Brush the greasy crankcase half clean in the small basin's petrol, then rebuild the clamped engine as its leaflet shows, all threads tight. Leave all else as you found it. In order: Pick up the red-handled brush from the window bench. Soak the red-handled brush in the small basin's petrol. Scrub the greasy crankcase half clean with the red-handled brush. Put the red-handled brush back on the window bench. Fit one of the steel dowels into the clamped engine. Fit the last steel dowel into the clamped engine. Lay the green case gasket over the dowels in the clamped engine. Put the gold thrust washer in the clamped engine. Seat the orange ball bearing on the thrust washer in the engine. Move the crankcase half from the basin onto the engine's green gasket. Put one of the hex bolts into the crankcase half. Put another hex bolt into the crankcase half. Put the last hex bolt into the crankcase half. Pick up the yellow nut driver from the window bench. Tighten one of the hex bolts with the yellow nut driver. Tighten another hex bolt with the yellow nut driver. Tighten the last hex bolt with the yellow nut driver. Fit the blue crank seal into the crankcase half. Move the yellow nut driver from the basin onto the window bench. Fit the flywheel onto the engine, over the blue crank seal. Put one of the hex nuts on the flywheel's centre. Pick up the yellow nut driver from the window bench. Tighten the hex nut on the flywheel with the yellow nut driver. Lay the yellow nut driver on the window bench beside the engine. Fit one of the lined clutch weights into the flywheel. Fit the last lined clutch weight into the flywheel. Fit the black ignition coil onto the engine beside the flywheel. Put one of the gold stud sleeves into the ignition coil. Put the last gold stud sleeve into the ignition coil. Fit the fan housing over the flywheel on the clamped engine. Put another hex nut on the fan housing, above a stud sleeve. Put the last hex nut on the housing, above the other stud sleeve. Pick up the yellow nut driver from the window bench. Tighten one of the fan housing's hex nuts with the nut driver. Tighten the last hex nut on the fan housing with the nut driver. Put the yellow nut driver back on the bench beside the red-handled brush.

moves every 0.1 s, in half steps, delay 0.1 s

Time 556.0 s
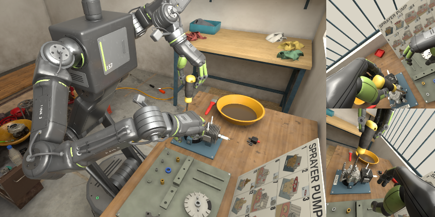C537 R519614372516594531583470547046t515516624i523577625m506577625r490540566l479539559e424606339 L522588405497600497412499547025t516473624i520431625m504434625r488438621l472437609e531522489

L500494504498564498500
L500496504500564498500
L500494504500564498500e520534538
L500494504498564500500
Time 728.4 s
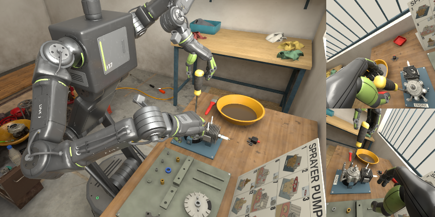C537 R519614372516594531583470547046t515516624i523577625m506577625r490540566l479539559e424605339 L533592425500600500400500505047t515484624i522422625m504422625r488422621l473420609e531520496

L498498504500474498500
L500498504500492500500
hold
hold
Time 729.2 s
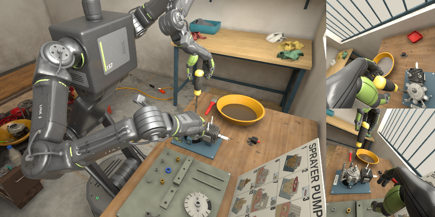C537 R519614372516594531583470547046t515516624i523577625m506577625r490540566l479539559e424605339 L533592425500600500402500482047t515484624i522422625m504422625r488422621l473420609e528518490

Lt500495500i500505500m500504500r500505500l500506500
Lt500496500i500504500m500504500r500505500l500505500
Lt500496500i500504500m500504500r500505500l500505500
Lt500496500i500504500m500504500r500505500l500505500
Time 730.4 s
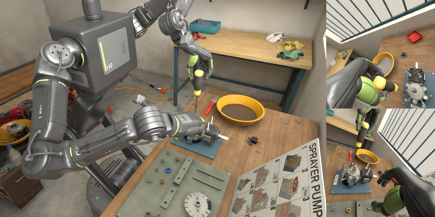C537 R519614372516594531583470547046t515516624i523577625m506577625r490540566l479539559e424605339 L533592425500600500402500482031t515478625i521429625m504436625r488442621l472441609e528518490

Lt502479495m500505498
Lt502478493i499513497m500508497
Lt502475491i499516495m501510496
Lt502473490i499517495
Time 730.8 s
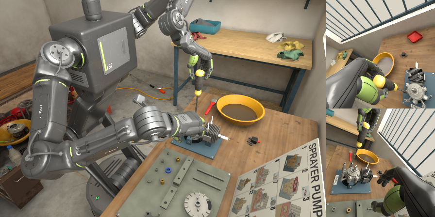C537 R519614372516594531583470547046t515516624i523577625m506577625r490540566l479539559e424605339 L533592425500600500402500482026t515473624i521430625m504435625r488438621l472435609e528518490

Lt502472490i499519495m501512496r500502500l500502500
hold
L498498504500504500500
L498498504500510500500
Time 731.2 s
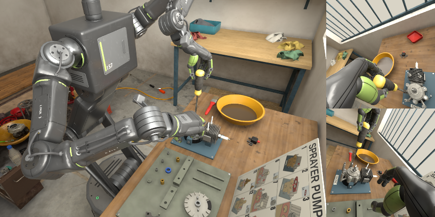C537 R519614372516594531583470547046t515516624i523577625m506577625r490540566l479539559e424605339 L533592425500600500402500482025t515473624i521430625m504435625r488439622l472437609e528518490

L499498506500514500500
L499498508500512502500
L499498508500508502500t502467487i500520494m500512495
Lt502463484i500522492m500513494
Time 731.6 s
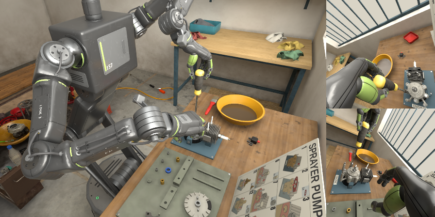C537 R519614372516594531583470547046t515516624i523577625m506577625r490540566l479539559e424605339 L533592425500600500400500490025t516473624i521431626m504436625r488439621l472437609e529519492

L498498504498502500500t502460481i499525491m501514494
Lt502461482
L500498504
L500498504500508500500
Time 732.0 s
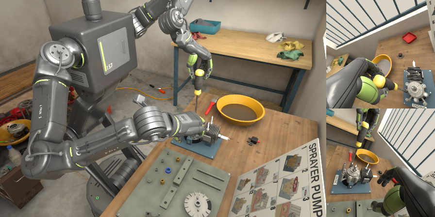C537 R519614372516594531583470547046t515516624i523577625m506577625r490540566l479539559e424605339 L533592425500600500400500493024t517472624i521431625m503436625r488439621l472437609e529519493

L500498504500522500500
L500498504500528500500
L500498504500528500500
L500498502500522500500t497461482
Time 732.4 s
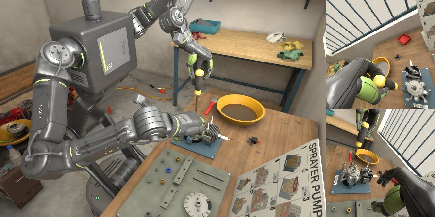C537 R519614372516594531583470547046t515516624i523577625m506577625r490540566l479539559e424605339 L533592426500600500400500505023t520472624i521431625m503437625r488439621l472437609e530520497

hold
L498498502500504500500
Lt494462482
hold
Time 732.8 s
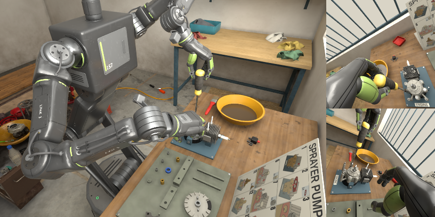C537 R519614372516594531583470547046t515516624i523577625m506577625r490540566l479539559e424605339 L533592426500600500401500515023t521472624i520430625m503437625r488439621l472437609e531521499

hold
hold
L500498504t493462482
hold
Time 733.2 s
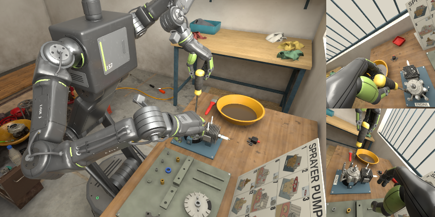C537 R519614372516594531583470547046t515516624i523577625m506577625r490540566l479539559e424605339 L533592426500600500401500515023t520472624i520430625m503437625r488439621l472437609e531521499

hold
L498498504498516500500t492462482
L498498504498528500500t498465484i500526491m501512494e507506529
L500498504500530500500
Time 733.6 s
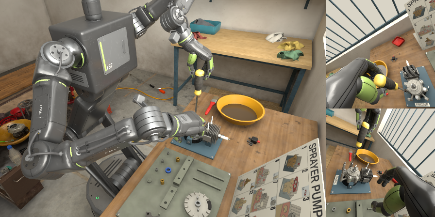C537 R519614372516594531583470547046t515516624i523577625m506577625r490540566l479539559e424605339 L533592426501600500402501519019t512469623i521431625m504439625r488439621l472437609e532521501

L500498504500528502500t501467485
L500498502500518502500t507471487i497530489m500507499r500504500l500504500
hold
Lt510477488i496507498m500509498r500505500l500505500
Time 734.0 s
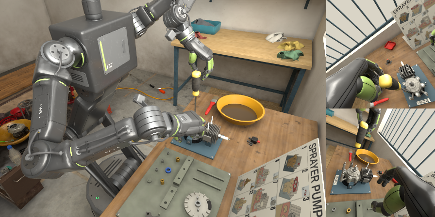C537 R520614372516594531583470547046t515516624i523577625m506577625r490540566l479539559e424605339 L533592426500600500407500537000t509452618i524450620m504444622r488440622l472438609e533523506

Lt508480489i498498503m501513495r500505500l500505500
Lt503512507i499487508m501505500r500505500l500505500
Lt503512508i500490507m501506500r500504500
Lt504509506i501493504m500507499l501502500
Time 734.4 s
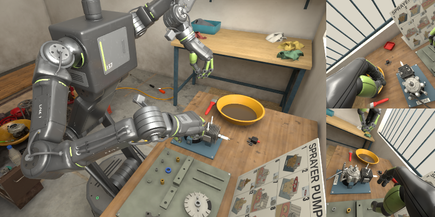C537 R519614372516594531583470547046t515516624i523577625m506577625r490540566l479539559e424605339 L533592426500600500407500537000t511447618i520454621m504442626r487447622l472445609e533523506

Li501497503
Lt505506502i500496501
Lt504505502i501496502
hold
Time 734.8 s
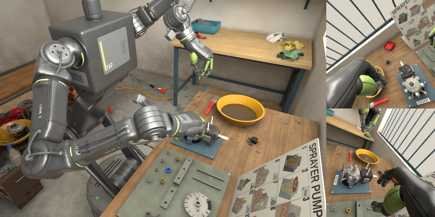C537 R519614372516594531583470547046t515516624i523577625m506577625r490540566l479539559e424605339 L533592426500600500407500537000t511449621i521454623m503444627r487449622l473447609e533523506

Lt503505502
hold
Li501495502
Lt502505501
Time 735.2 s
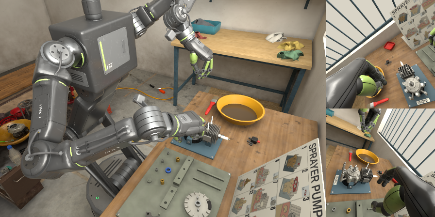C537 R519614372516594531583470547046t515516624i523577625m506577625r490540566l479539559e424605339 L533592426500600500407500537000t511450621i521453624m503444627r488449622l473447609e533523506

Li502495502
Lt502506501i502494502m501504498r500499500l500499500
Lt502515503i502488503m500496499r499491501l498492501
Lt501527503i501476503m500487500r499479501l498482501
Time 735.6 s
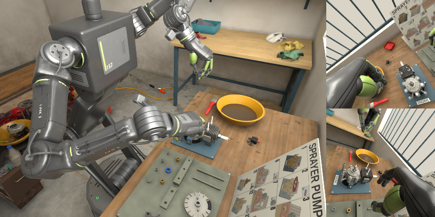C537 R519614372516594531583470547046t515516624i523577625m506577625r490540566l479539559e424605339 L533592426500600500407500537000t511451620i522451624m503445627r488449622l473447609e533523506

Lt501529502i500477501m500477500r500477500l500478500
Li499482499m501483499r501485499l501483499
Lt501509500i499492499m501490499r501492499l501490499
Li499497499
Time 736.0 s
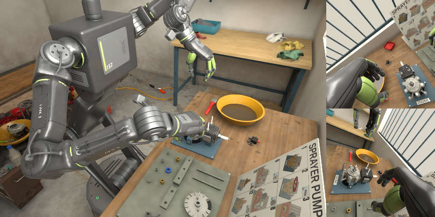C537 R519614372516594531583470547046t515516624i523577625m506577625r490540566l479539559e424605339 L533592426500600500407500537042t513482623i523425627m504425626r487426622l472424610e533523506

Lm500499500
Lt501500501i499500500
Li499500500
L498498502500498500500t501499501
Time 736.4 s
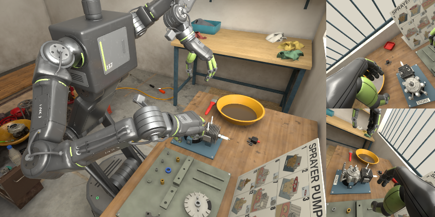C537 R519614372516594531583470547046t515516624i523577625m506577625r490540566l479539559e424605339 L533592426500600500407500537047t514485624i522422626m504422626r488422622l472420609e533523506

L498498502500492500500
L498498502500484500500
L500498502500472500500
L500498500500460498500e486484456
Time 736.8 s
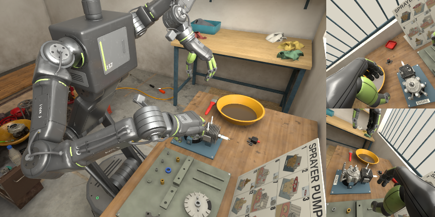C537 R519614372516594531583470547046t515516624i523577625m506577625r490540566l479539559e424605339 L533592426500600500405500531046t515484625i521422626m504422626r488422622l472420609e533522504

L498498498500450498500
L496498498500450500500
L498498500500456500500
L498498502500468500500
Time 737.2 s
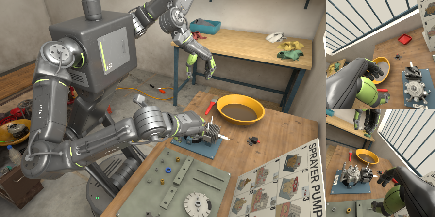C537 R519614372516594531583470547046t515516624i523577625m506577625r490540566l479539559e424605339 L533592425500600500400500497046t515484625i521422626m504422626r488422622l472420609e530519494

L498498504500484500500
L500498504
hold
hold
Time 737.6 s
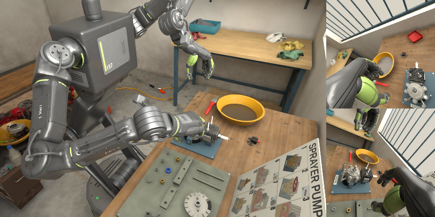C537 R519614372516594531583470547046t515516624i523577625m506577625r490540566l479539559e424605339 L533592425500600500402500482046t515484625i521422626m504422626r488422622l472420609e529519490

Lt500495500i500506500m500506500r500505500l501505500
hold
Lt500495500i500506500m500506500r500505500l500505500
Lt500495500i500507500m500506500r500505500l500505500
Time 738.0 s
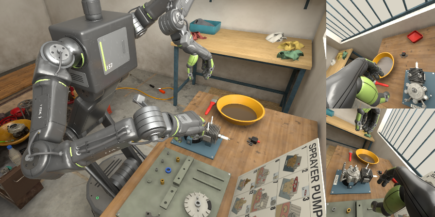C537 R519614372516594531583470547046t515516624i523577625m506577625r490540566l479539559e424605339 L533592425500600500402500482038t515480625i521427626m504427626r488426622l473424609e529519490

Lt500495500i500507500m500506500r500505500l500505500
Lt500495500i500507500m500506500r500505500l500505500
Lt500495500i500507500m500506500r500505500l500505500
Lt500495500i500507500m500506500r500505500l500505500
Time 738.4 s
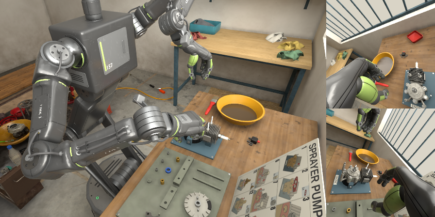C537 R519614372516594531583470547046t515516624i523577625m506577625r490540566l479539559e424605339 L533592425500600500402500482025t515474625i521435626m504434626r488432622l472430609e529519490

Lt500495500i500507500m500506500r500505500l500505500
Lt500495500i500507500m500506500r500505500l500505500
Lt500494499i500507499m500506499r500505500l500505500
Lt500494499i500506499m500506499r500505500l500505500
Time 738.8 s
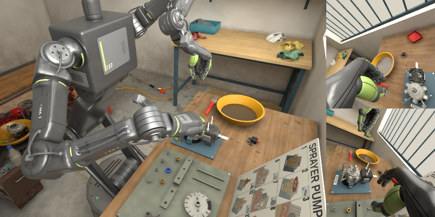C537 R519614372516594531583470547046t515516624i523577625m506577625r490540566l479539559e424605339 L533592425500600500402500482010t515468625i521444626m504442626r488439622l472436609e529519490

Lt500495500m500505500r500505500l500505500
Lm500504500r500505500l500506500
Lt500496500r500505500l500506500
Lt500495500r500504500
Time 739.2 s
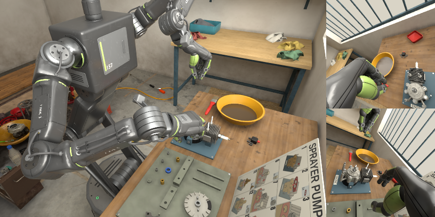C537 R519614372516594531583470547046t515516624i523577625m506577625r490540566l479539559e424605339 L533592425500600500402500482000t515462625i521449625m504449625r488445622l472443609e529519490

Lt501494498i499503499m500501499
Lt502481492i498511496m500505498
Lt502480491i499512495
Lt501491496i500507497m500502499
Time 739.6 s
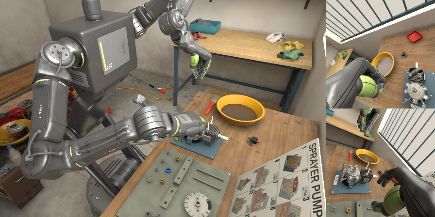C537 R519614372516594531583470547046t515516624i523577625m506577625r490540566l479539559e424605339 L533592425500600500402500482000t515458624i521449626m504451625r488449622l472447609e529519490

L498498504500502500500t501499500i500503499m500499500
L498498504500508500500t501500500i499502499
L500498504500512500500
L499498508500514500500m500501500
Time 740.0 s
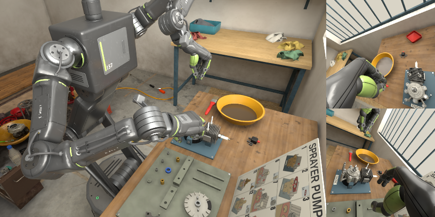C537 R519614372516594531583470547046t515516624i523577625m506577625r490540566l479539559e424605339 L533592425500600500401500485000t515458624i522449626m504450625r488449622l472447609e529519491

L499500510500512500500
hold
hold
L498498502
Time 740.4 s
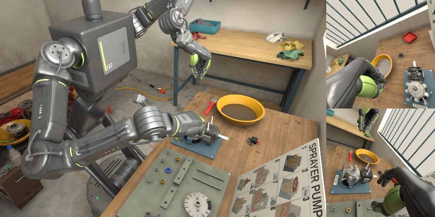C537 R519614372516594531583470547046t515516624i523577625m506577625r490540566l479539559e424605339 L533592426500600500400500493000t515459624i522449625m504451625r488449622l472447609e530519494

hold
B500500501
B500501504
B499503510
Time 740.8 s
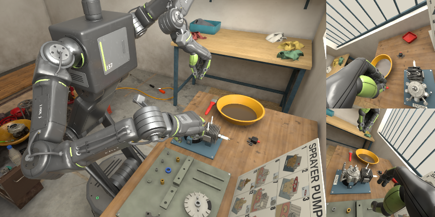C537 R519614372516594531583470547046t515516624i523577625m506577625r490540566l479539559e424605339 L533592426500600500400500492000t515459624i522449625m504451625r488449622l472447609e530519494

B499504517
B498506524
B498507530
B497509535
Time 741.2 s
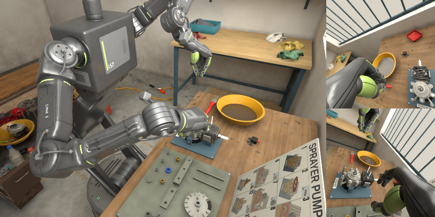C537 R524614378515594532580470551046t515516624i523577625m506577625r490540566l479539559e430605341 L535592433500600500401500487000t515459624i522449625m504451625r488449622l472447609e529519500

Lt501497499i499503499 B497510541
B497511547
B496512552
B495514557
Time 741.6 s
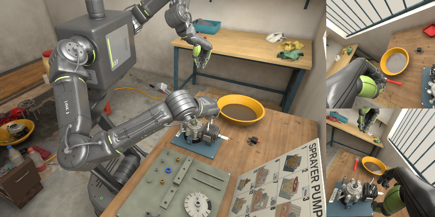C537 R535614395511594533573470561046t515516624i523577625m506577625r490540566l479539559e446605346 L539592450500600500403500475000t515459624i521449626m504451625r488449622l472447609e524519516

Li500503499 B495515561
B495515566
B495516570
B494517573
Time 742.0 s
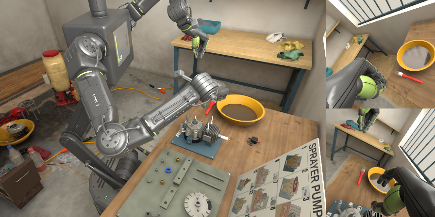C537 R546614422504594535560470574046t515516624i523577625m506577625r490540566l479539559e468605357 L540592477500600500409500457000t515459624i521449626m504451625r488449622l472447609e513519540

B494518575
B494519578
B493519580
B493519582
